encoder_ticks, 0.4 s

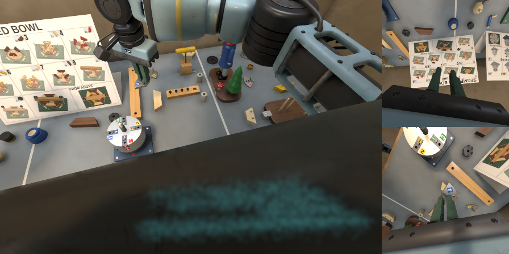R joints 102 3 -88 65 88 -92 103, 527 23 168, 0 -1 -100, 64 77 -1, 8. L joints 147 77 -118 122 82 -72 25, 468 382 314, 57 -1 -82, 30 94 19, 21. Torso joints 493. Base. Head -15 60. Camera 112 -15 540, 48 -13 -87, -26 -97 0
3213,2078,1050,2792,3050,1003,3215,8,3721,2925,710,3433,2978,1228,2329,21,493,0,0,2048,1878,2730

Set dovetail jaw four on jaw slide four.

3213,2080,1050,2793,3050,1004,3215,0,3722,2924,710,3434,2978,1228,2331,21,493,-11,-42,2156,1878,2730
